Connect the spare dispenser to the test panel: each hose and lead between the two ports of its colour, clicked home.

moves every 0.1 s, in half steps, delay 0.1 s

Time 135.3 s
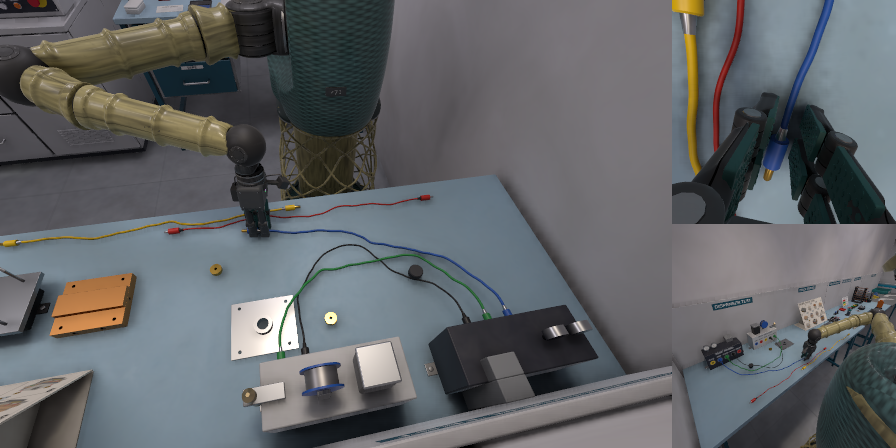C556 R456669361501597475502475403021e340595406

R502500501500500500478
hold
hold
hold
hold
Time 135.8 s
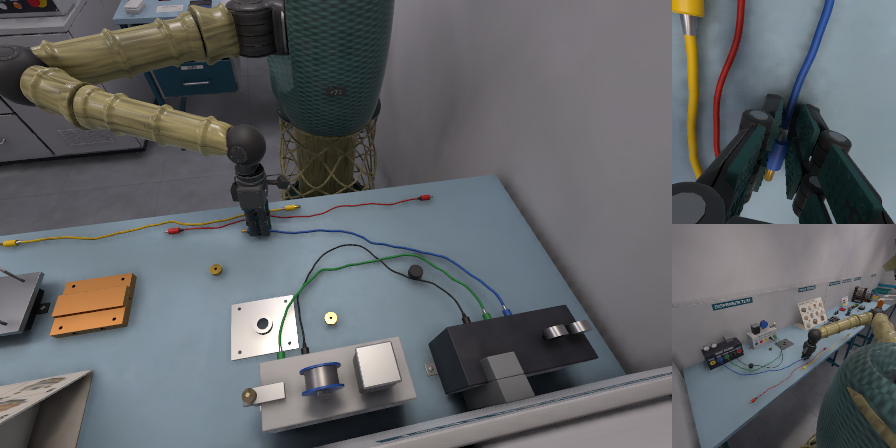C556 R456669361501597475502475403014e340596406

hold
R502476505e496496505
R505448508500498500500e498484506
R512420509502496501500e500472500
R521400506500492500500
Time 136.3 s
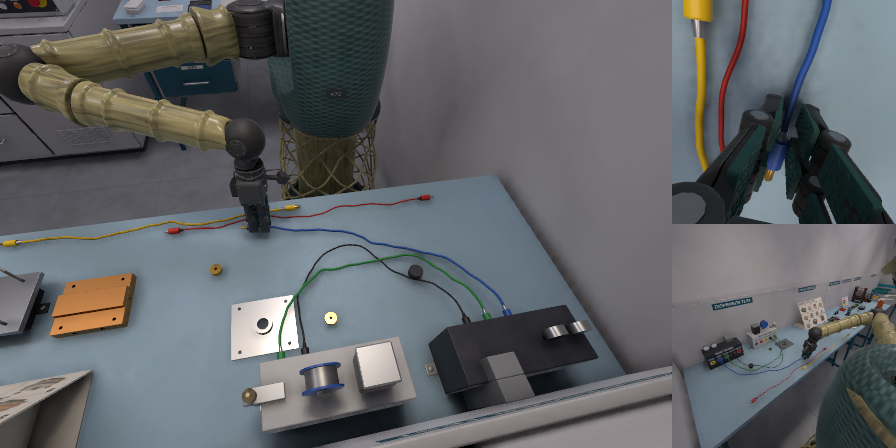C556 R456664362501597475503475403014e340594406

R529390503497482501500
R535382498495472502500e520446486
R542382490490464505500e525448480
R550388481482456508500e532448474
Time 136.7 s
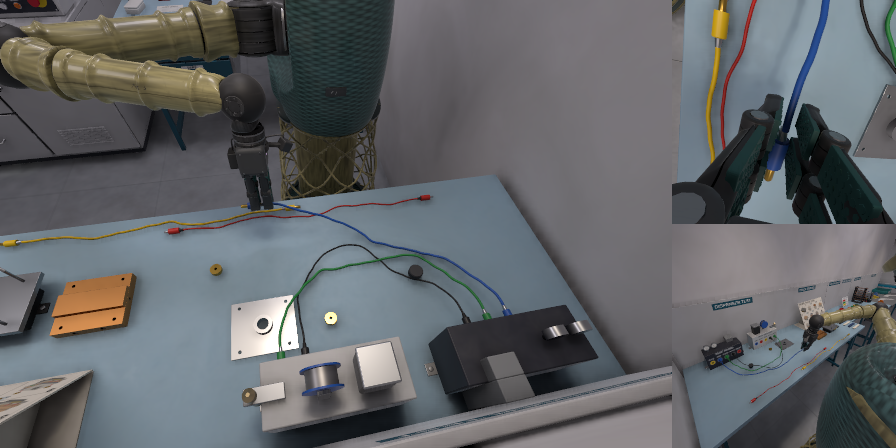C556 R462640363504596473515473405014e342583405

R565402465473450509500e539450466
R578422448467448509500e549460457
R587448435472448511500e559466446
R594470427482448513500e572478435
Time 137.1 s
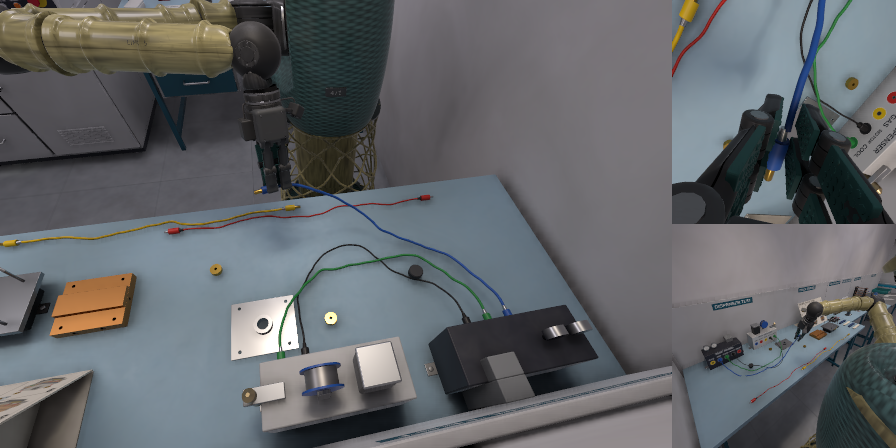C556 R475618356509590458550459423014e351573397

R597490419487448517500e578486431
R596506417491448518500e581492433
R592518415490448520500e580500436
R591530415488448519500e580506441
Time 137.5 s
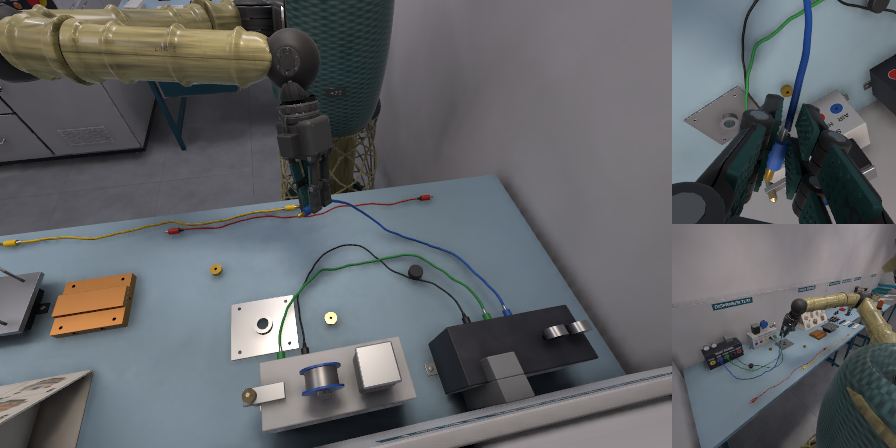C556 R496614339516588455580462453014e368568382

R583548416494446521500e579514445
R574560424501446524500e580520447
R557578436516452525500e581526450
R539592449532458529500e583536451
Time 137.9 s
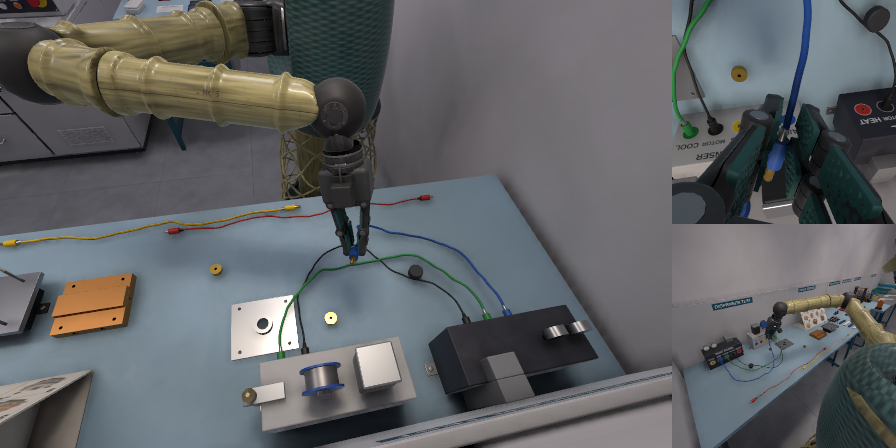C556 R514623321518589459597476491014e386570369

R520602458542466529500e584544453
R510604463543474527500e582550459
R509594459531482518500e573552466
R510578452519490512500e561544474
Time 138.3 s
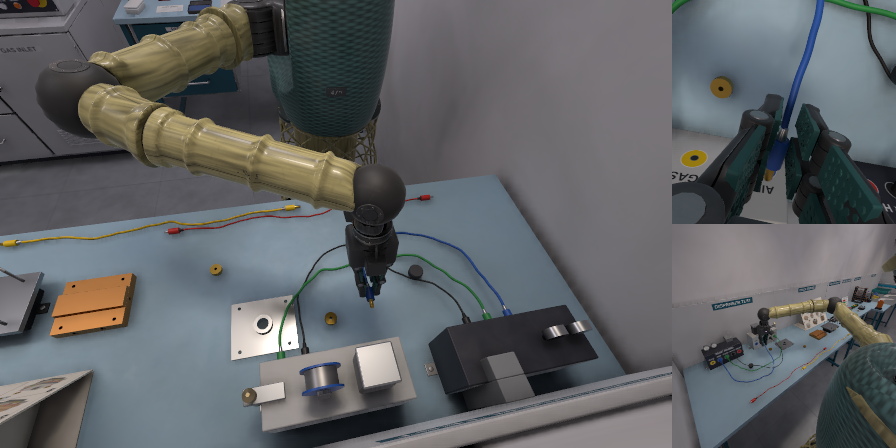C556 R520645311505599490599496514014e405580359

R507550453509496505500e542528484
R508524462e527516491
R504506478
hold
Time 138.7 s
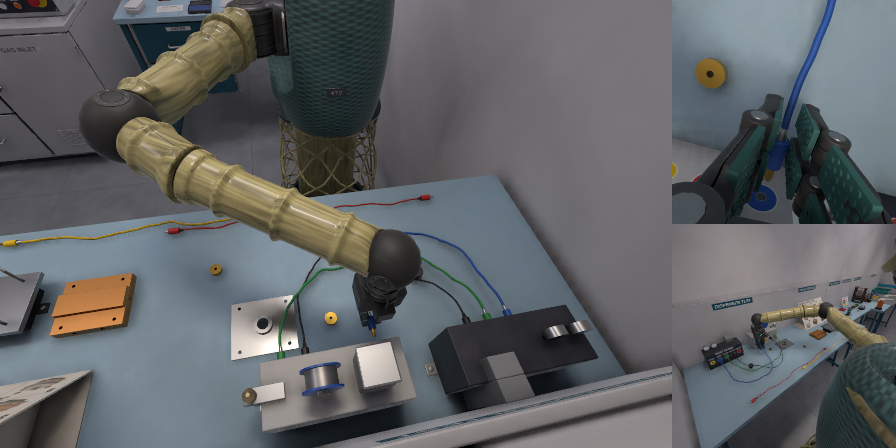C556 R522657301500600501598500518014e415587355

hold
hold
R502498494
R503498486
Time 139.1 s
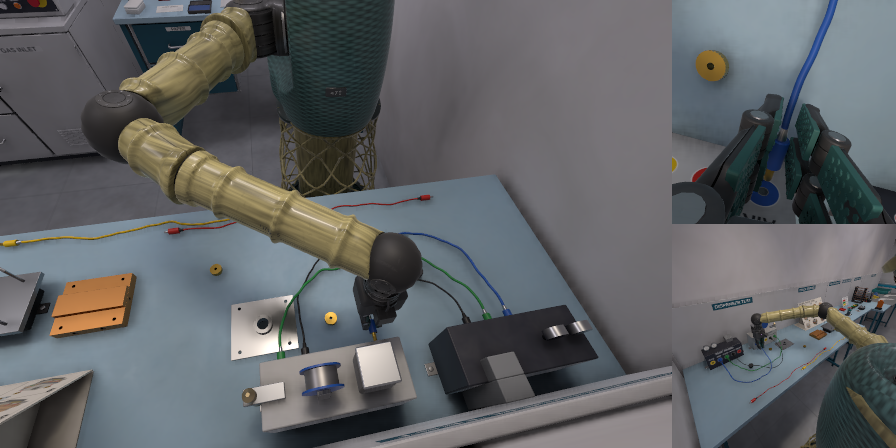C556 R522657300500600500598500518014e415587355

R504498484
R503498486
R502498488
R502500490
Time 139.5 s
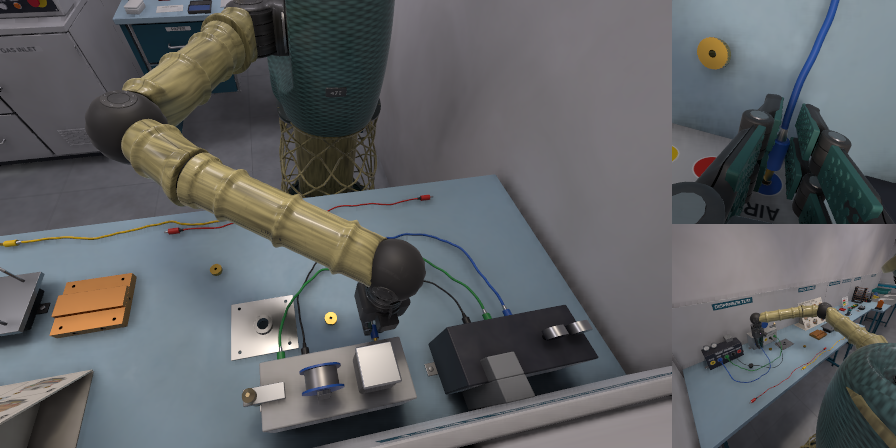C556 R523657297500600500598500518014e417587354

R504500491
R503498486
R504500484
R505500482e507506498
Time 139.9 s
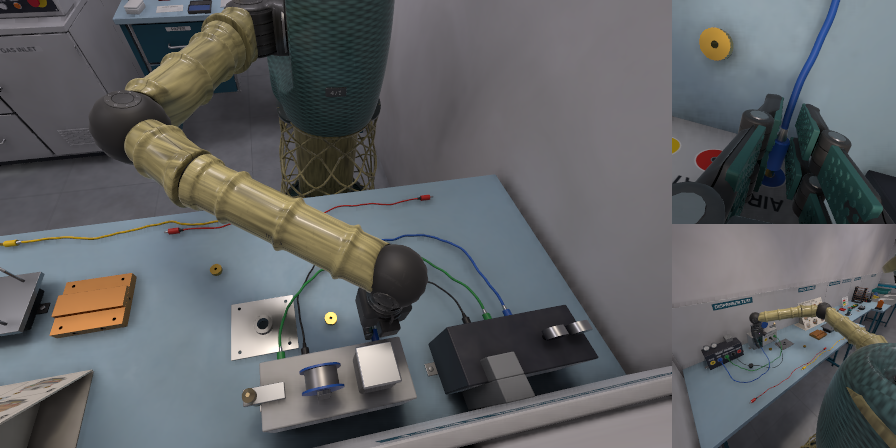C556 R523657295500600500598500518014e419587354

R503500482496500499500e505506498
R505500476494500498500e505506498
R504500472
R506500474494500500500
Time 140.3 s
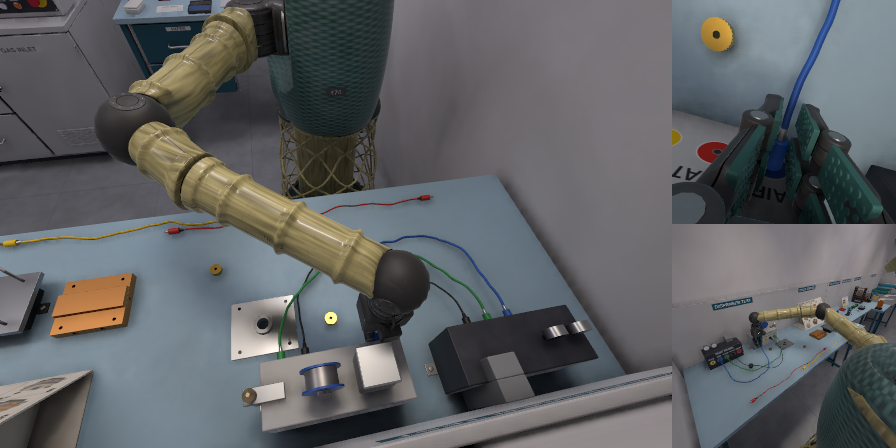C556 R523657293500600500598500518014e421588354

hold
R505498476493500497500
R502498484
R501498492494500498500
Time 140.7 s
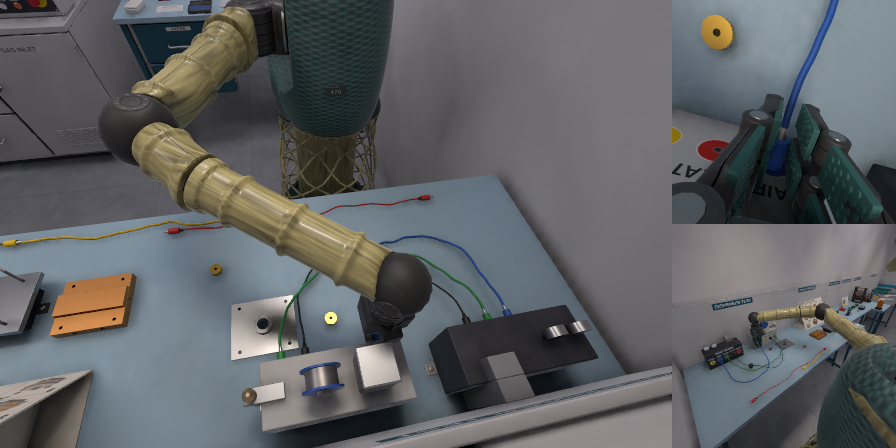C556 R523657292499600501598501517014e421588353

R501498498
R502498501496498499500
R502498501498498499500
hold
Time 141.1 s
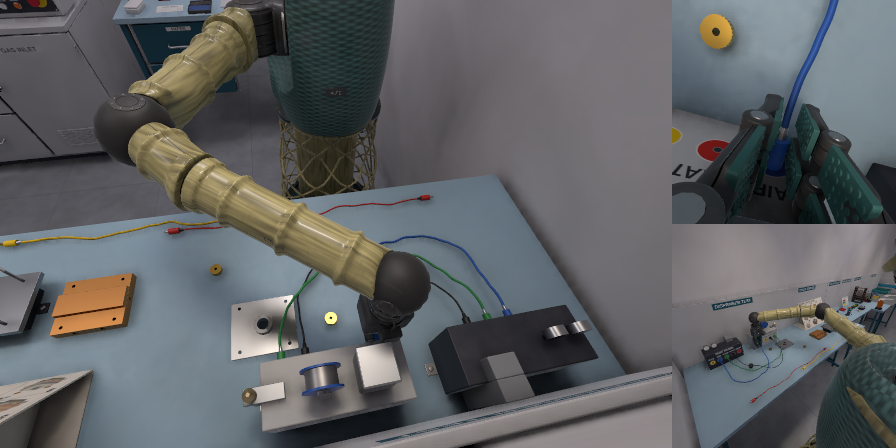C556 R523657292500600500598500518014e420587354

R502498501
hold
R500498500498500499513
hold
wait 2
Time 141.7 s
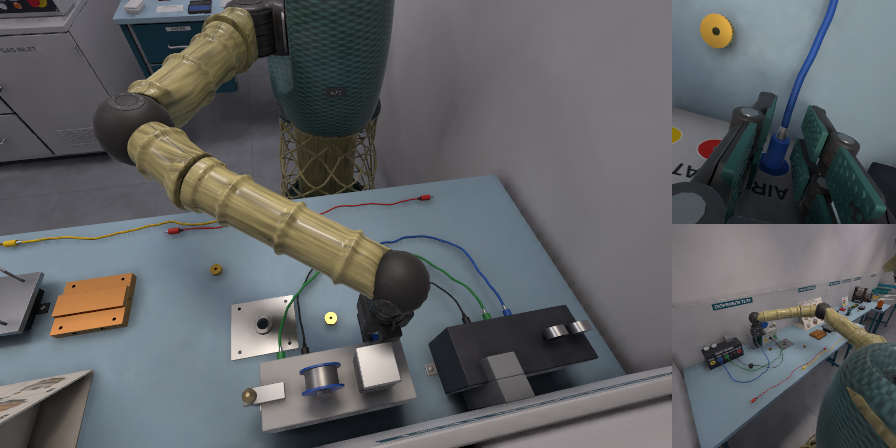C556 R523657292500600500598500518028e420587354

R500498504
R501482515
R499464530500500500522e483484506
R503448553496496499500e473478509
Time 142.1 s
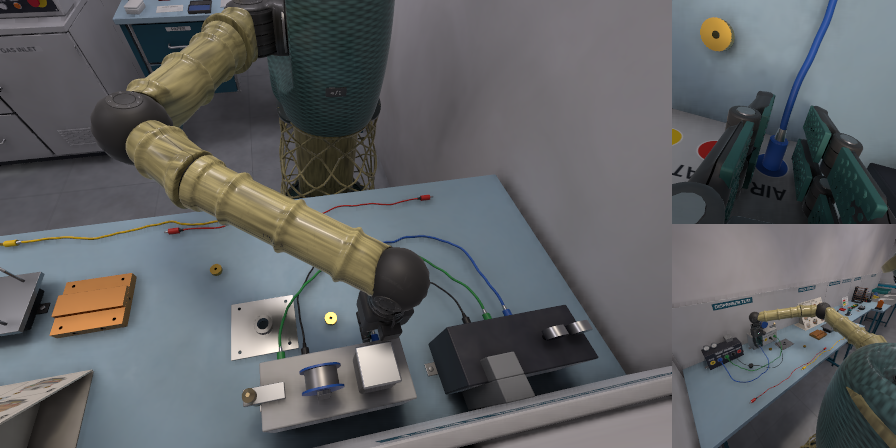C556 R523655294500600499598500518028e419586354

R510442570491494496500e465464514
R517450579477486493500e454460519
R522462581468478490500e452466520
R527472581462470488500e454476519
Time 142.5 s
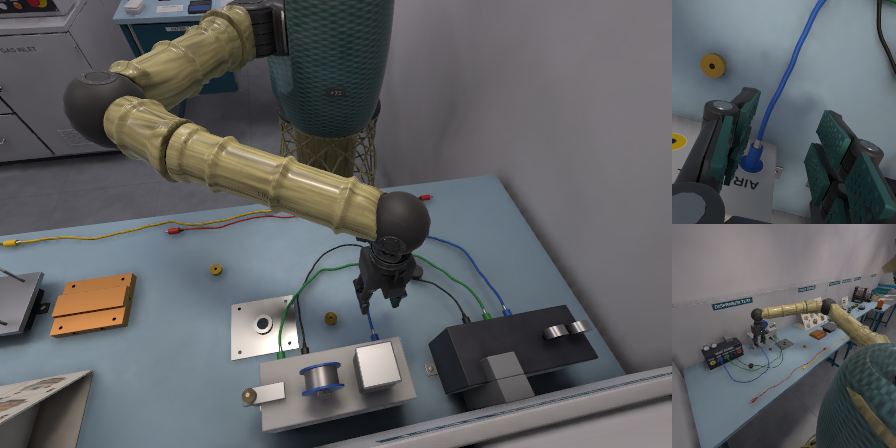C556 R525644308503599489597499523050e411579357

R529478580459462489500e461480517
R534486584463456490500e469488514
R536490585465450495500e479492509
R541496593475446503500e501486503
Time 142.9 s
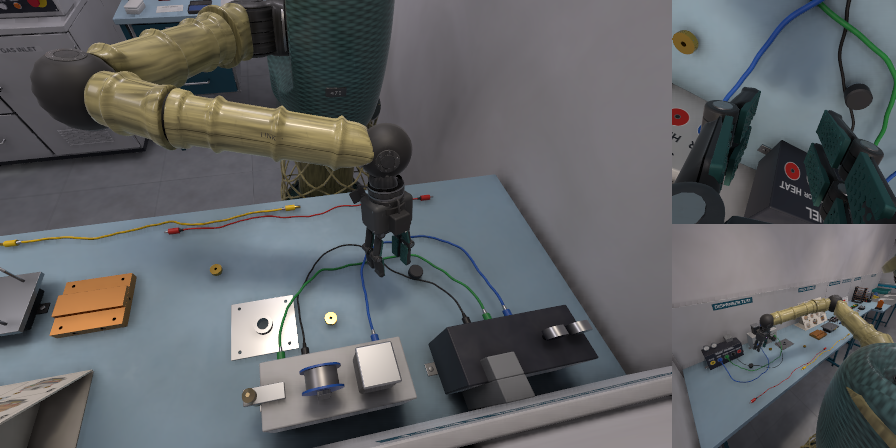C556 R532639326518591463587502549050e402574361

R545498601483444511500e525482497
R550500605487442517500e537476493
R549500607488442519500e550472491
R549502607490442522500e559468491
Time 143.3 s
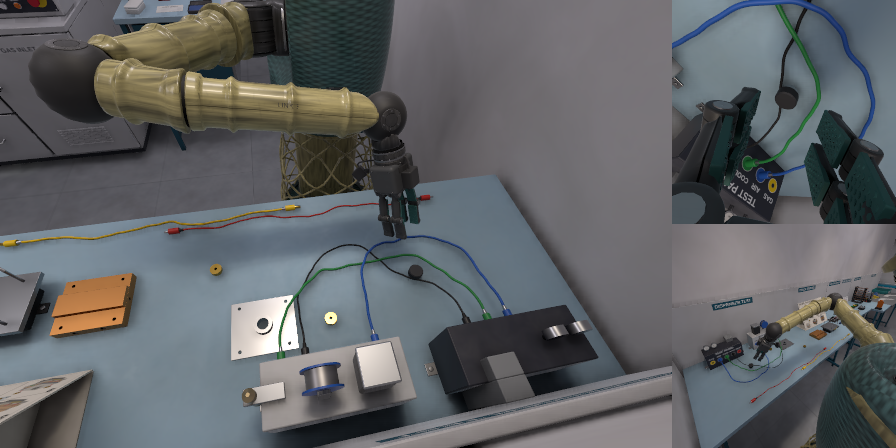C556 R542638348529586459558518579050e406570361

R547502606493444525500e572464491
R546504603497448531500e596456494
R547510600498454538500e619450496
R548522598499462542500e644456499
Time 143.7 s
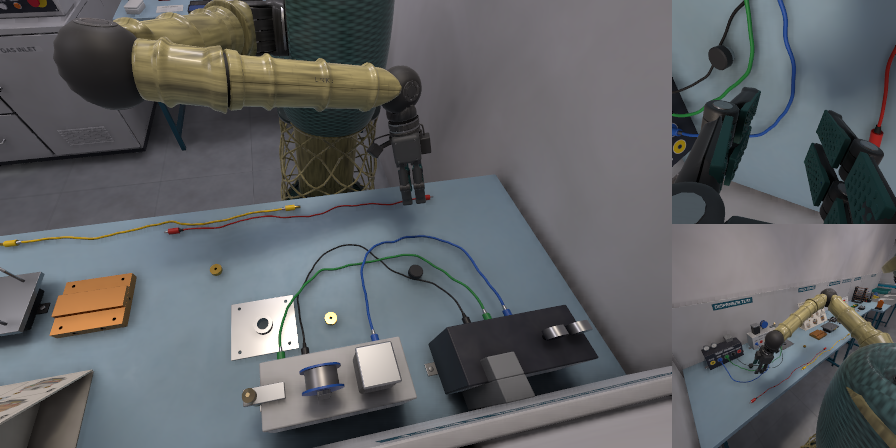C556 R552639371528590465515531594050e423561359

R550536594499470540500e653470503
R543554572499482530500e634496502
R533568547498490516500e601520498
R519562518500496506500e557526496
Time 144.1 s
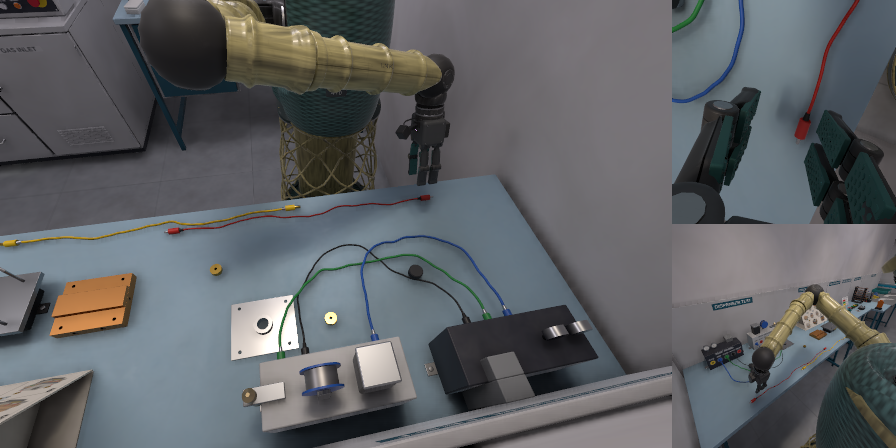C556 R562647391509594468484533593050e454555359

R507546498e522528493
R501524496
R501506498500500500500
hold
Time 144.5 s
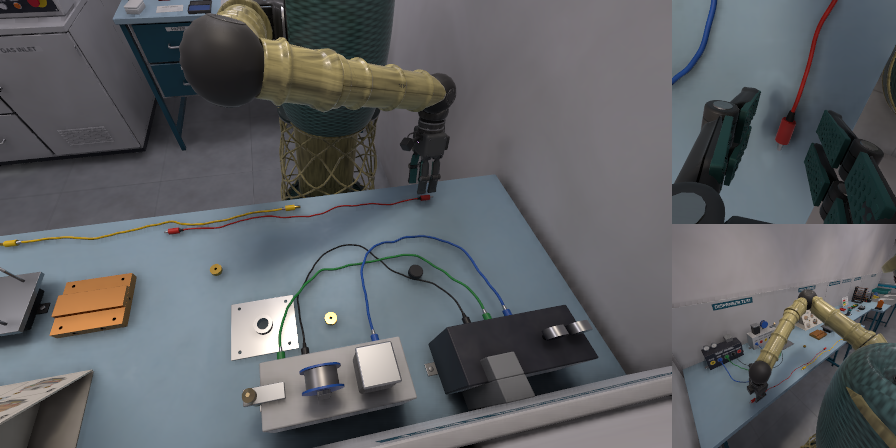C556 R565658393507595468482532593050e462560358

hold
R502516501500500500472
R503532499500502500500
R503540497e511526494
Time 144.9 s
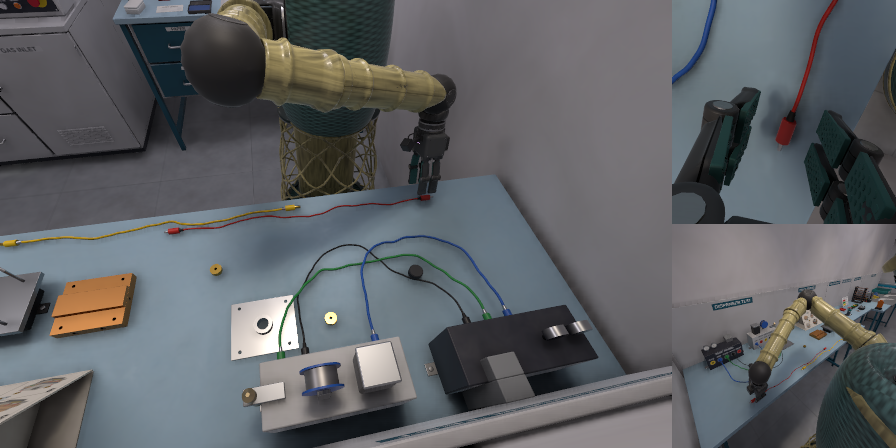C556 R565659393506595468481532593048e463561358

R502540494500502500500e509530493
R500532494
R502520494
R501510496
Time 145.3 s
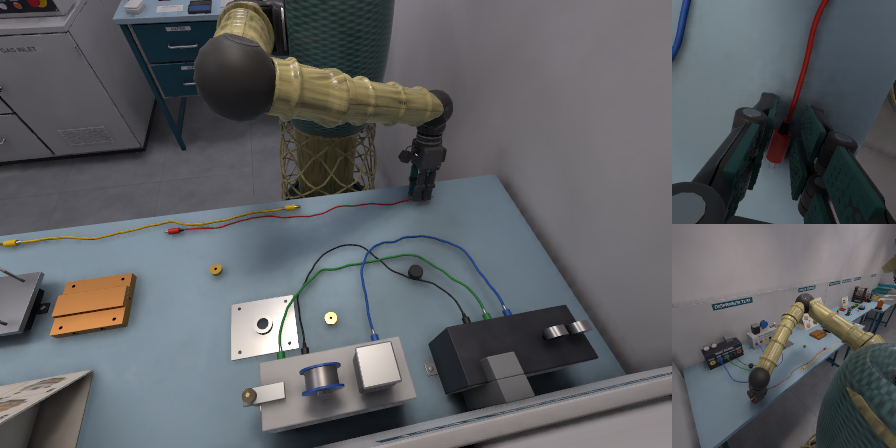C556 R566668392505595468483532593022e465566356

R500504500
hold
R500500500500500500478
hold
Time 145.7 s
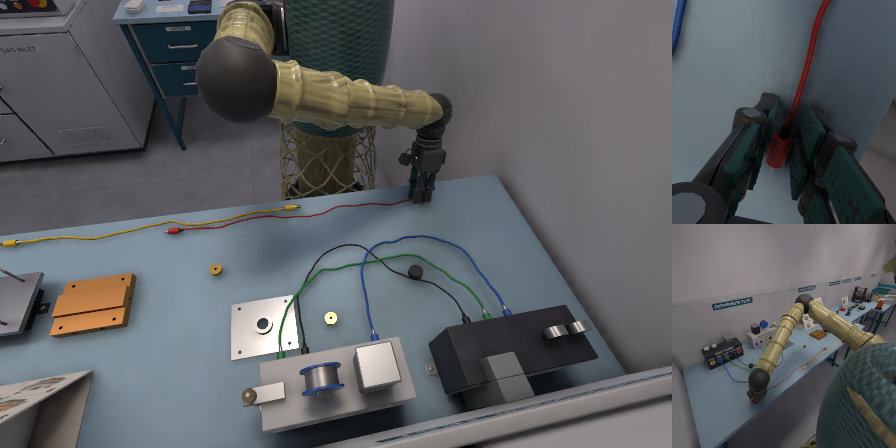C556 R566669391506595468483532593021e466567356

hold
hold
hold
hold
R498478506
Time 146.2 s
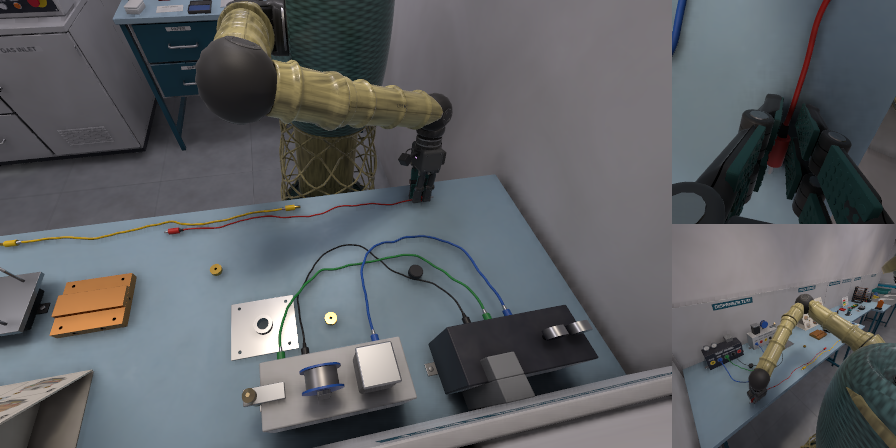C556 R566669391506595468483532593014e466567356

R496450511e489472506
R494420510e477458510
R492400503e466444515
R491384496501502498500e456434520
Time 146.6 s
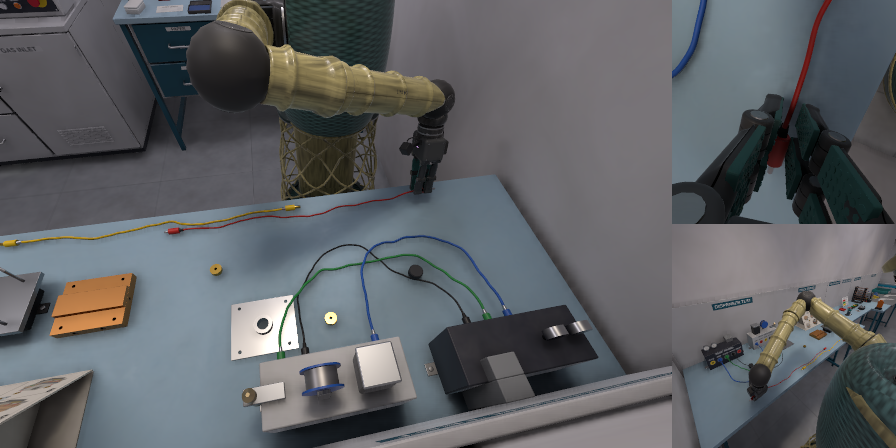C556 R565659393506595468483532593014e463561358

R491378490502504494500e445438520
R492378477502508484500e422458513
R490386460503514471500e399480506
R489406434505524459500e383504502
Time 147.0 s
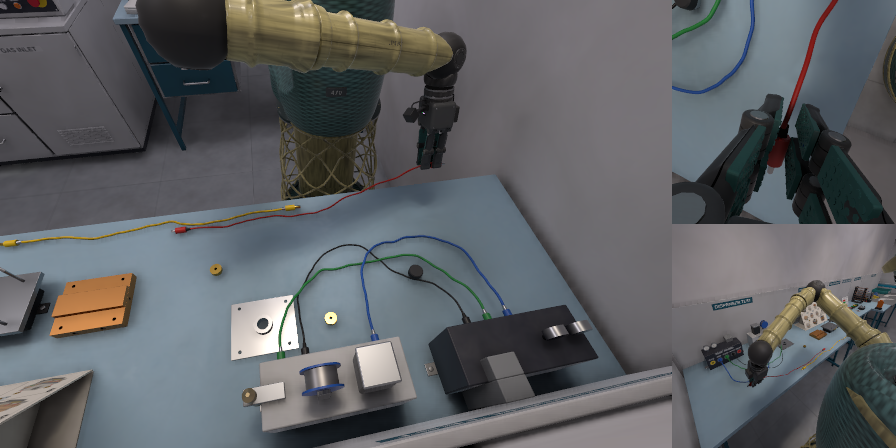C556 R563632391511594469488533594014e450548362

R490428408507534453500e382524500
R491456389506544457500e405536498
R490476381507552464500e432534498
R492496377510556474500e458536492
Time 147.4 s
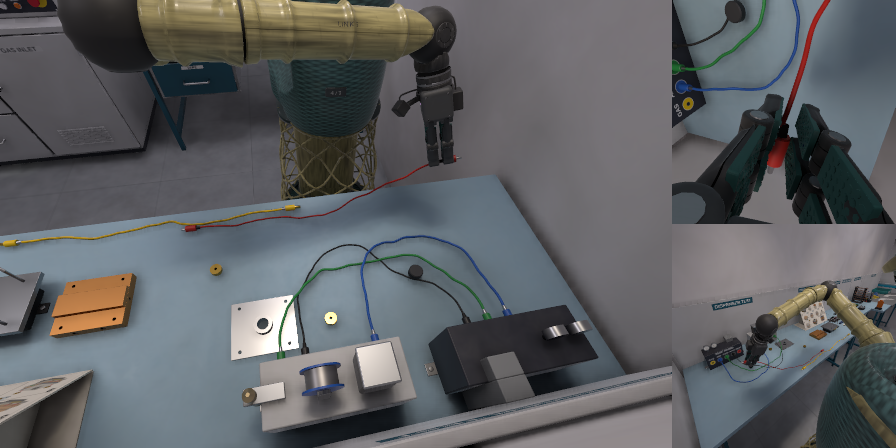C556 R561616372532589467521527594014e426552362

R492508375512558479500e480536490
R494522376512560479500e492538488
R495532378514560480500e499540487
R495548389518558486500e515542484
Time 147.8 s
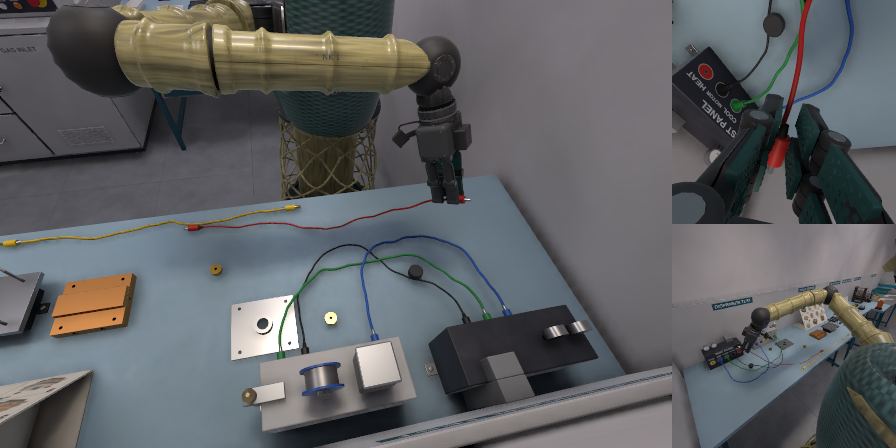C556 R559616345532587462563511577014e420560360

R497560402526556495500e531542482
R500572423535552505500e548542480
R501582442540546513500e564544479
R503592458543540521500e579550479
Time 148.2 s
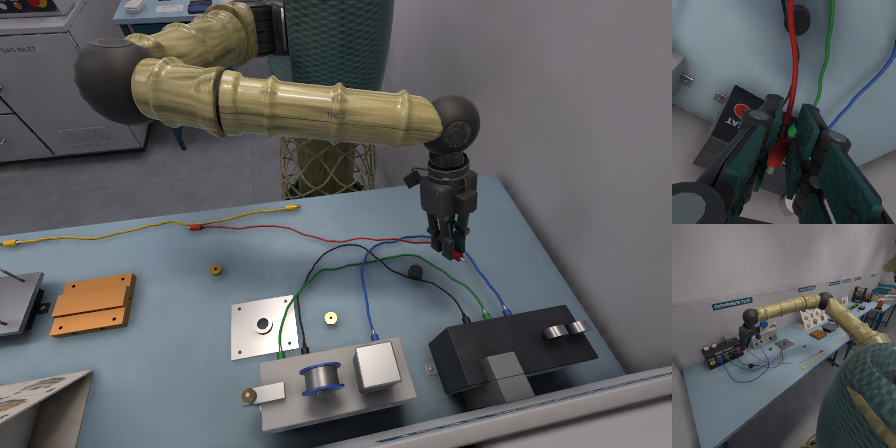C556 R557629323521593469589495545014e426569356

R505598465543532523500e583558480
R509594461532522517500e572558485
R510580452520512510500e560556489
R507548453509506505500e545536494
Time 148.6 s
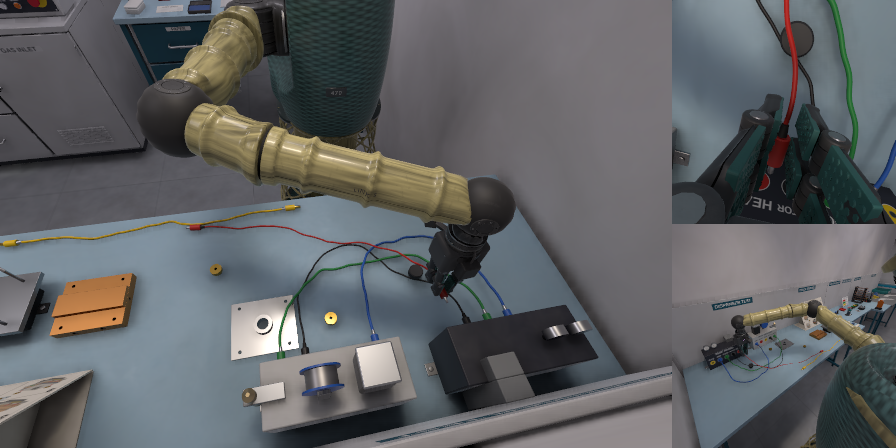C556 R559650313503600496598498520014e442582352

R506522462e527520497
R504506478e511506500
hold
hold
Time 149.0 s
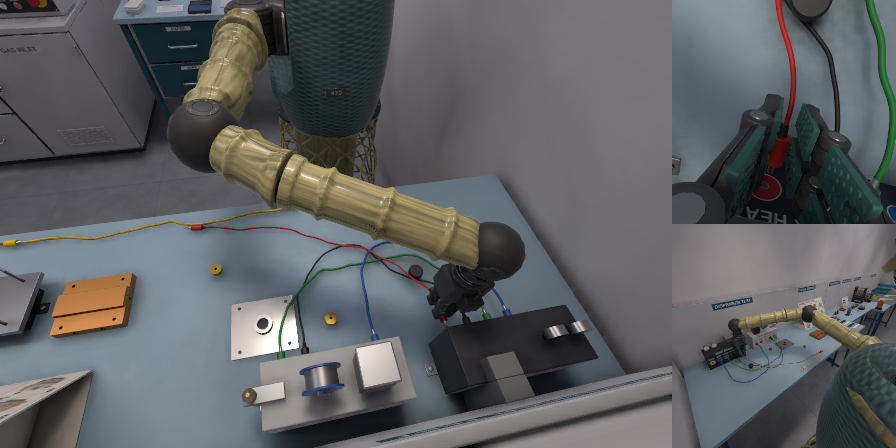C556 R560657305500600501598500517014e449587351

hold
R502500494
R503500486
R504500484
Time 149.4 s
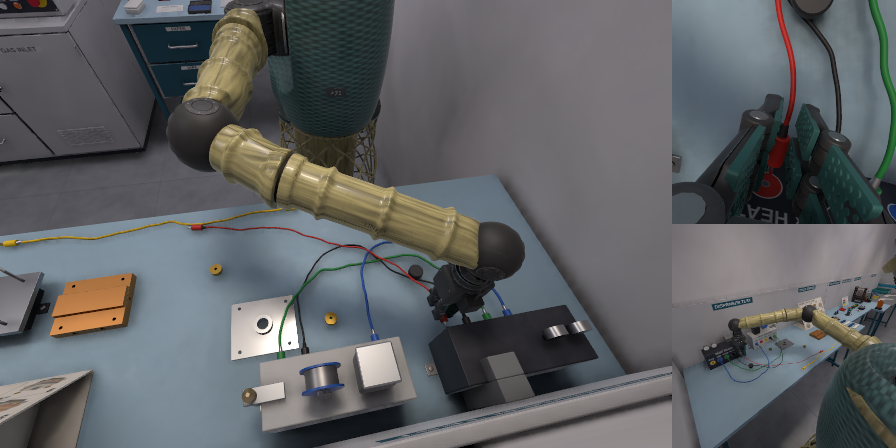C556 R560657305500600500598500518014e449587351

R503500486
R504500491
R502498488
R503500486
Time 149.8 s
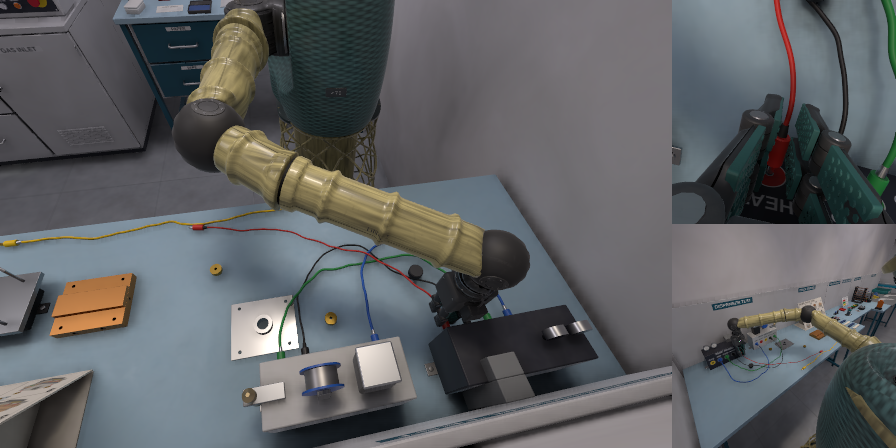C556 R560657301500600500598500518015e451587351

R505500482
R505500481498500499500e509510499
R505500476496500499500
R505500476494498498500
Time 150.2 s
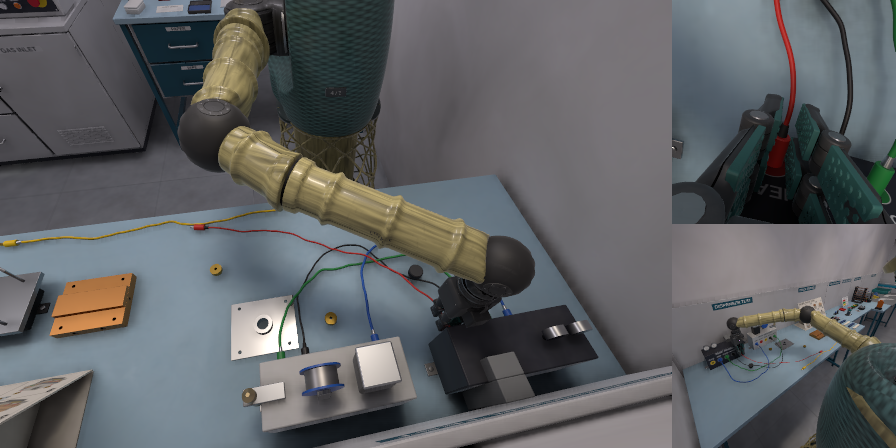C556 R561657299500600501598500517014e453588351

R506502472
R506502472
R506502474
R505502482
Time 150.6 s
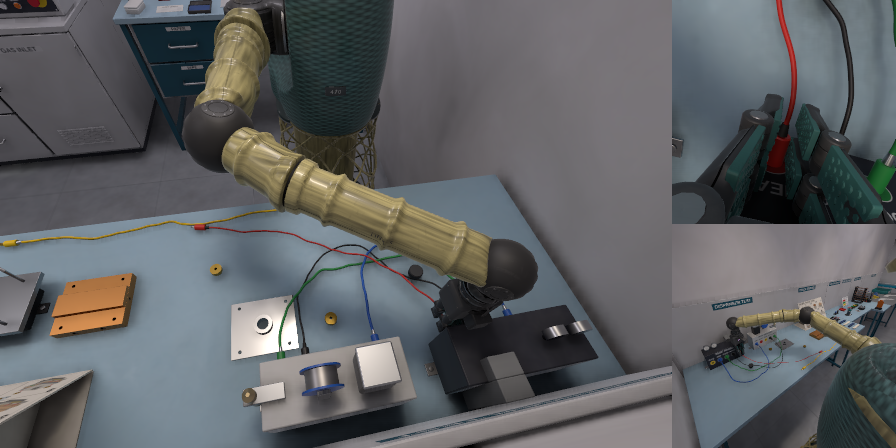C556 R561657299499600502598500518015e455589351

R503502493493500497500
R501502496494500498500
R500500500
hold
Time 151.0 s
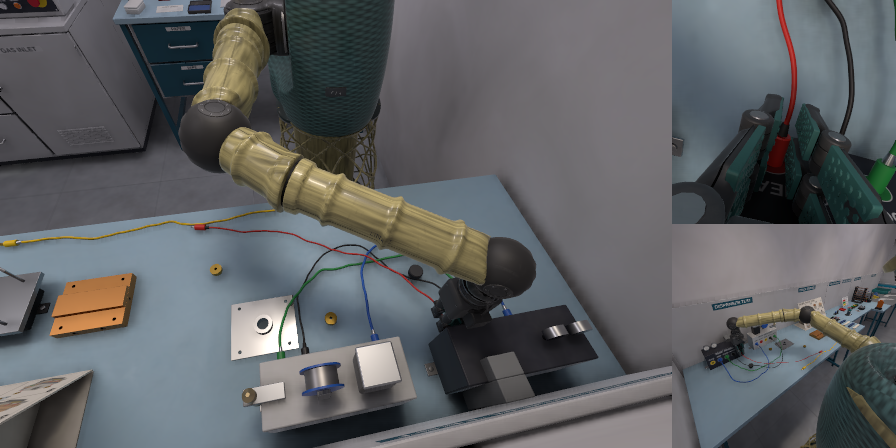C556 R561657299500600500598500518014e453588351

R502500501500500500500
hold
hold
R500500500500498500513
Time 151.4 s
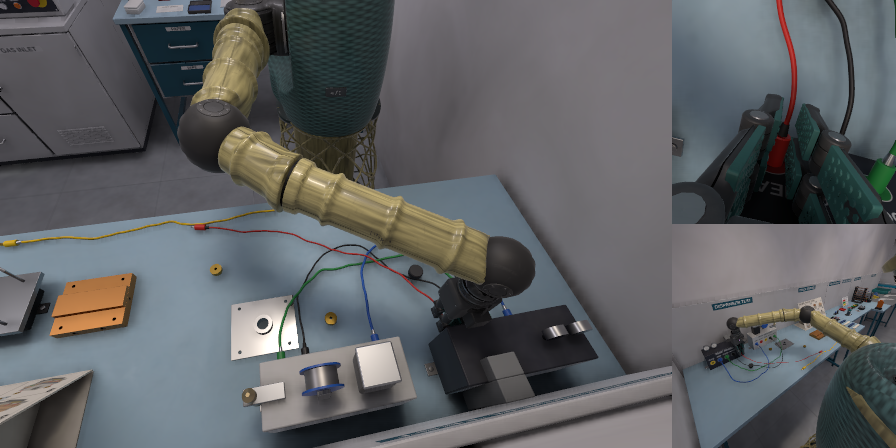C556 R561657299500600500598500517014e453588351

hold
hold
hold
R497490507
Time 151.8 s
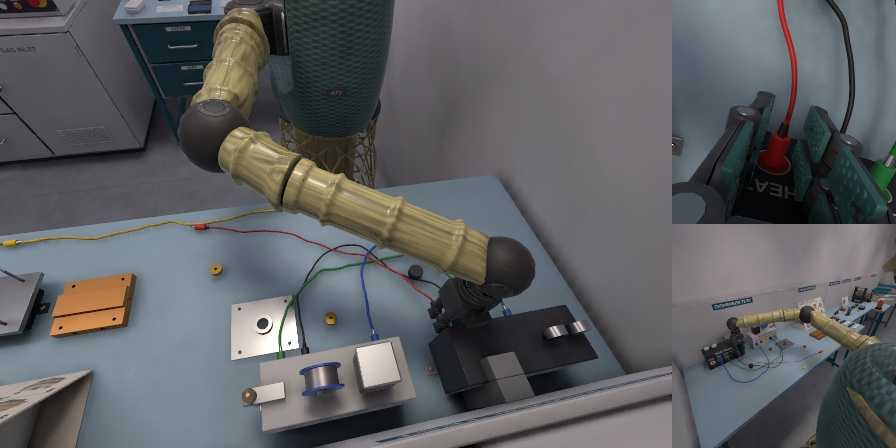C556 R561657299500600500598500518028e453588351

R495472519e485488501
R480450535497502497522e454474502
R460436549491504495500e423460505
R441436552483506489500
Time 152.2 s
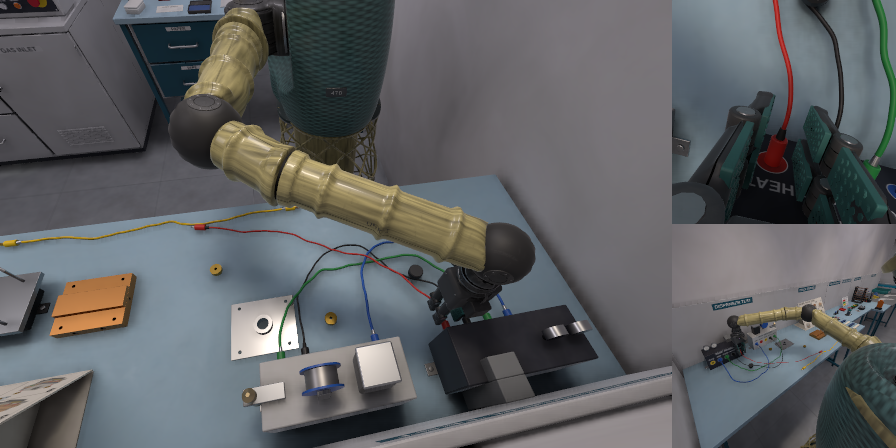C556 R559651303501600499598499518030e448584351

R432450549472512483500
R423464543466518478500e359466527
R418474539463522473500e359482534
R408482538468528473500e360490541
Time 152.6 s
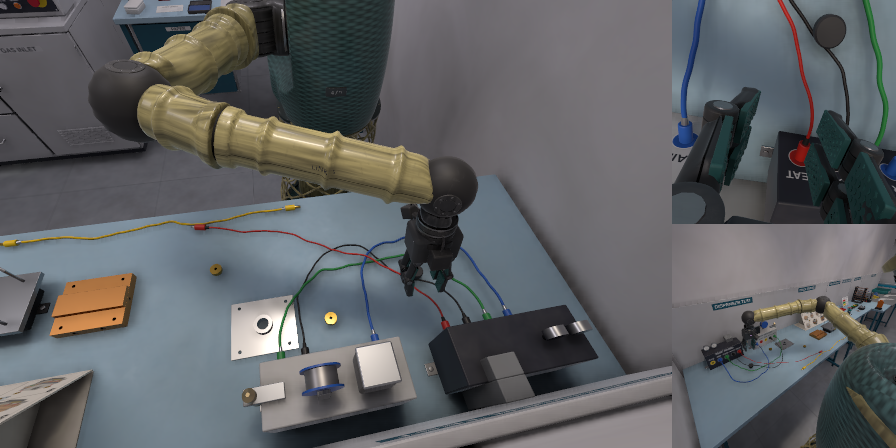C556 R545640313512597478599490510050e421574355

R400488537476534474500e365502545
R394494536486540475500e377512547
R388498536499544480500e389514550
R383500537508548484500e396514552
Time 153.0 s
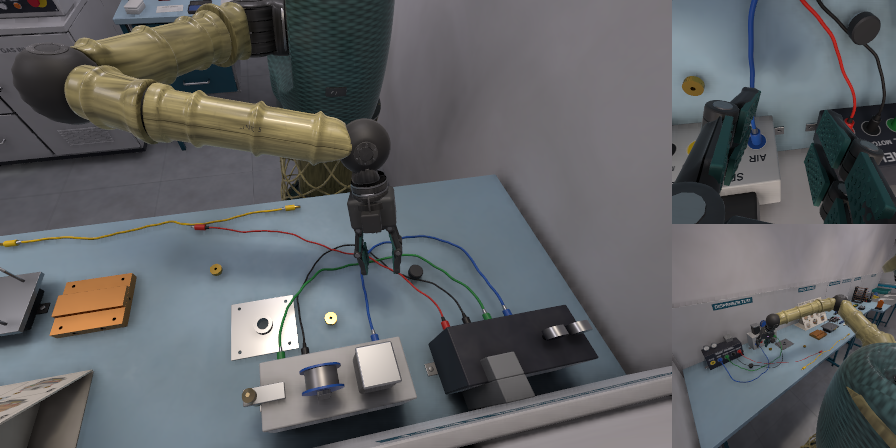C556 R523637322522586455595470489050e392574365

R383502537510548485500e403514557
R383502537509548486500e404518562
R384500535509548486500e408518566
R382502534508550486500e410516573
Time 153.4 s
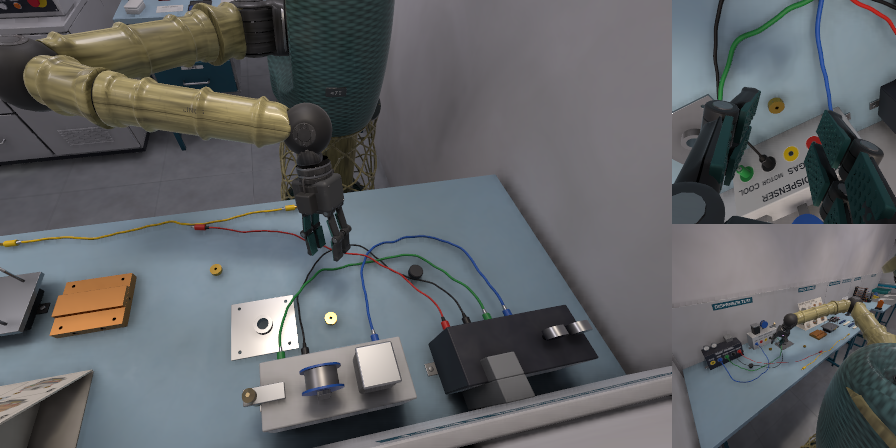C556 R497637330517586452580460455050e369578379

R381502536507550488500e412518578
R381502536507550488500e417522582
R383500537505550487500e421522588
R383502537511550489500e427518590
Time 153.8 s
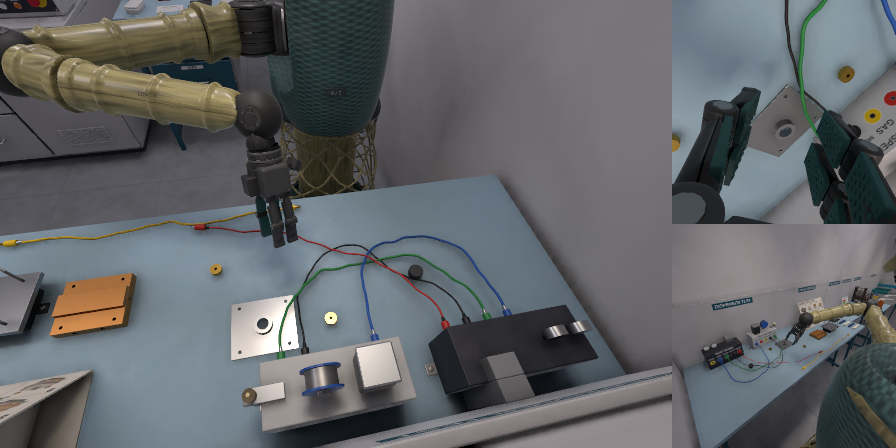C556 R471637338509587451552454428050e349583396

R383504537523550492500e440514584
R392510536536546497500e455510566
R404516534550538498500e471508547
R414522534563530498500e483512528
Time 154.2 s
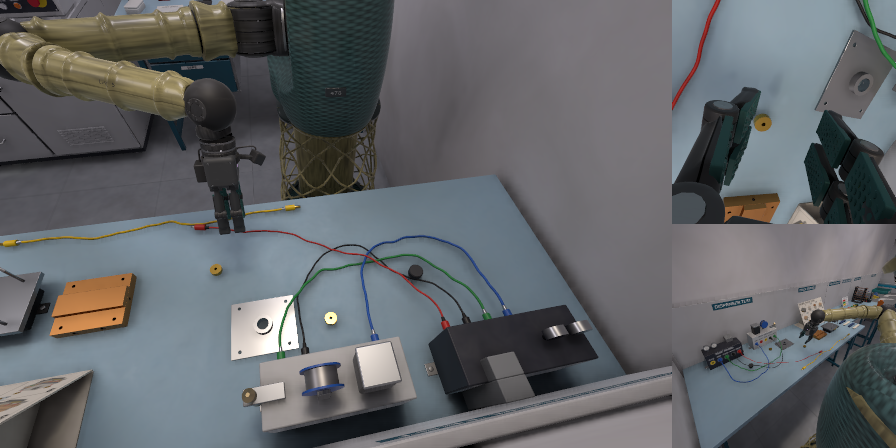C556 R445638347500593463519464409050e335586415

R419530538567524498500
R428546537561518498500
R441562537550512498500
R458566531533506498500
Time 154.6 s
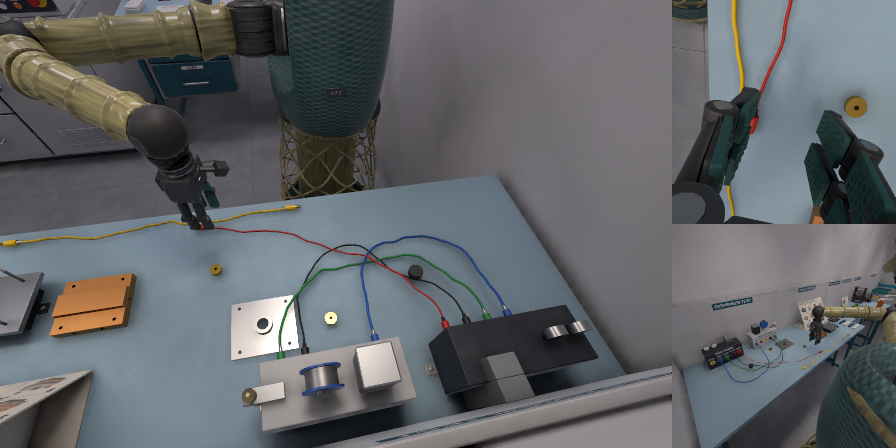C556 R427645355499600508500508400050e331590422

R479554520515502499500
R493534512
R500514504
hold
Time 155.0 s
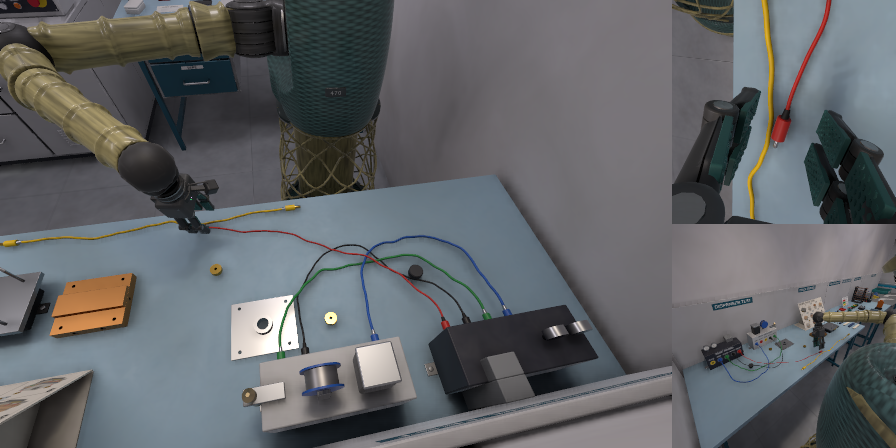C556 R421657360501597523497523403050e329593425

hold
hold
R501514503500500500472
R500532504500502500500e500516500
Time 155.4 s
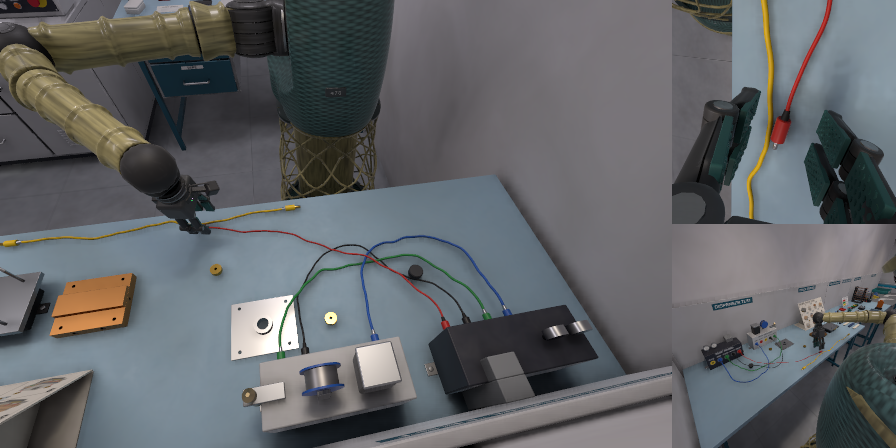C556 R421658360501597523497523403050e329594425

R500542506
R498542506
R500532506
R502520505
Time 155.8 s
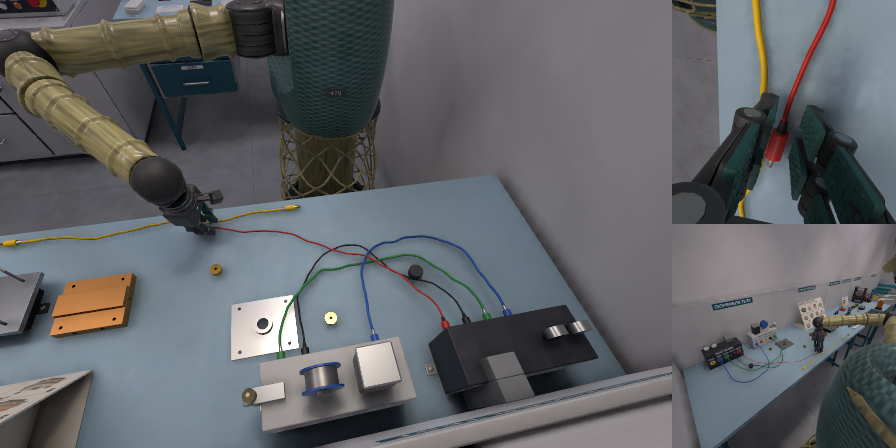C556 R421667361501597523496523403022e329596425

R503510503
hold
hold
R500500500500500500478
hold
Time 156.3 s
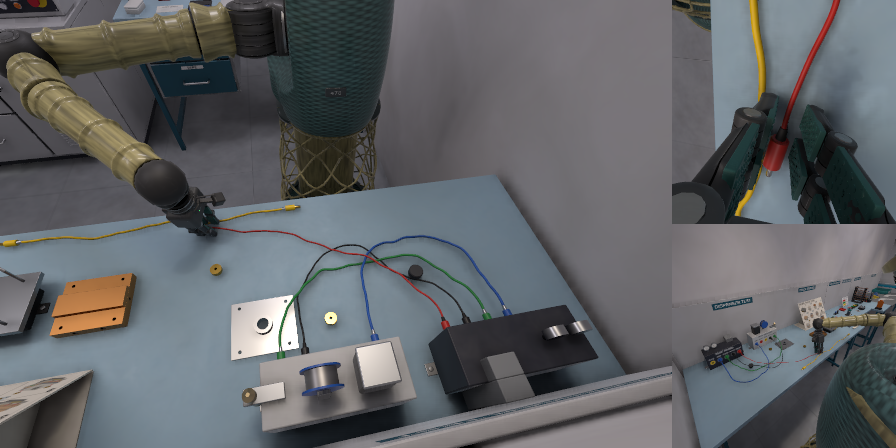C556 R421669362501597523496523403022e329597425

hold
hold
hold
hold
R504476495
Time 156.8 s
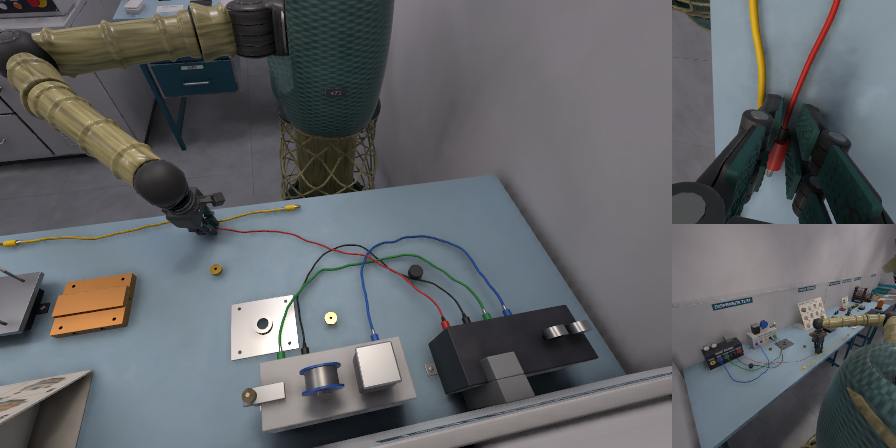C556 R421669362501597523496523403014e329597425

R508448486497500501500
R516422474484496502500
R526406467471492504500e504476495
R531404465455486506500e502478501
